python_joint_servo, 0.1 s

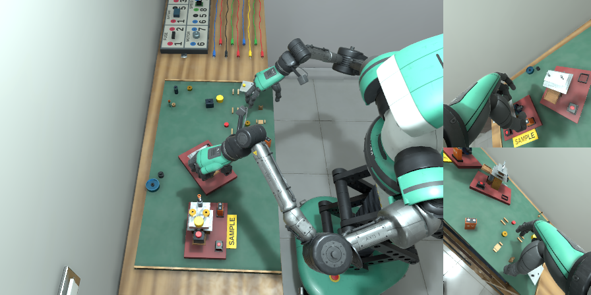R joints 18 55 7 135 59 -91 22, 432 -265 104, 0 1 -100, 97 23 0, 84, tips 15 -1 124, 23 99 126, 7 96 125, -10 40 65, -21 39 59. L joints 93 29 -64 91 52 -92 54, 608 77 183, 0 0 -100, -100 -1 0, 38, tips 15 -10 114, 15 -83 115, 6 -43 74, -10 -41 66, -22 -39 60. Torso joints 217. Base. Camera 559 662 1157, 2 -57 -82, -100 -2 0
right.servo_j([0.314, 0.954, 0.124, 2.356, 1.026, -1.596, 0.384])
right.gripper.move(0.084)
right.move_thumb(0.015, -0.001, 0.124)
right.move_index(0.023, 0.099, 0.126)
right.move_middle(0.007, 0.096, 0.125)
right.move_ring(-0.010, 0.040, 0.065)
right.move_little(-0.021, 0.039, 0.059)
left.servo_j([1.616, 0.500, -1.125, 1.586, 0.915, -1.599, 0.936])
left.gripper.move(0.038)
left.move_thumb(0.015, -0.010, 0.114)
left.move_index(0.015, -0.083, 0.115)
left.move_middle(0.006, -0.043, 0.074)
left.move_ring(-0.010, -0.041, 0.066)
left.move_little(-0.022, -0.039, 0.060)
torso.move(0.217)
base.move(0.000, 0.000, 0.000)

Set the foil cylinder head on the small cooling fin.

right.servo_j([0.246, 0.965, 0.194, 2.297, 0.887, -1.614, 0.518])
right.gripper.move(0.085)
right.move_thumb(0.015, -0.003, 0.124)
right.move_index(0.023, 0.098, 0.125)
right.move_middle(0.007, 0.097, 0.125)
right.move_ring(-0.010, 0.040, 0.066)
right.move_little(-0.021, 0.039, 0.060)
left.servo_j([1.614, 0.517, -1.118, 1.601, 0.924, -1.598, 0.925])
left.move_index(0.015, -0.082, 0.115)
left.move_middle(0.006, -0.044, 0.074)
left.move_little(-0.021, -0.039, 0.060)
